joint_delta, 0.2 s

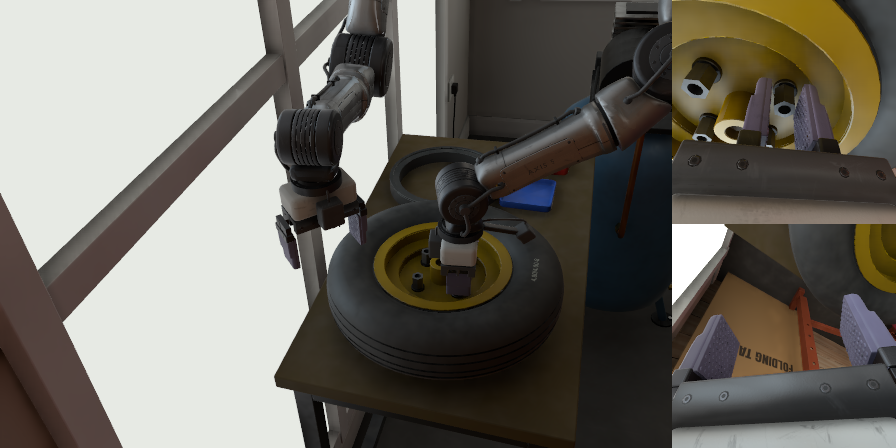R joints 20 4 -7 83 6 -103 -38, 522 -220 264, 0 0 -100, -70 71 0, 94. L joints 41 1 -96 60 46 -63 -11, 389 -49 111, 0 0 -100, 99 12 0, 24. Torso joints 658. Camera 1198 94 837, -74 -32 -59, -33 94 -10

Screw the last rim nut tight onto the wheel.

L463499570499446471763500
